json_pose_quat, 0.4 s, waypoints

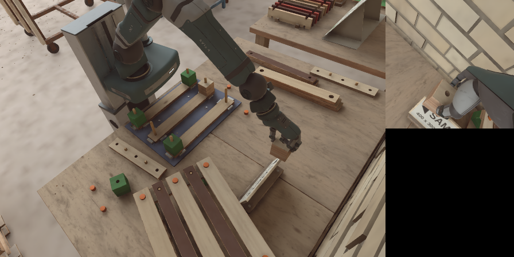R 704 -1 1049, 0 3 -100, 100 -7 0, 33, tips 15 14 124, 15 78 125, 6 45 63. Base. Camera 808 -503 1738, -44 46 -77, 81 58 -12
{"arm": {"position": [0.704, -0.001, 1.049], "rotation": [0.011, -0.732, -0.681, -0.012], "gripper": 0.033, "thumb": [0.015, 0.014, 0.124], "index": [0.015, 0.078, 0.125], "middle": [0.006, 0.045, 0.063]}, "base": [0.000, 0.000, 0.000]}

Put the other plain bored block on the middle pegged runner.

{"arm": {"position": [0.704, -0.001, 1.050], "rotation": [0.012, -0.731, -0.682, -0.012], "gripper": 0.018, "thumb": [0.017, 0.036, 0.121], "index": [0.017, 0.057, 0.121]}, "base": [-0.007, 0.000, 0.016]}
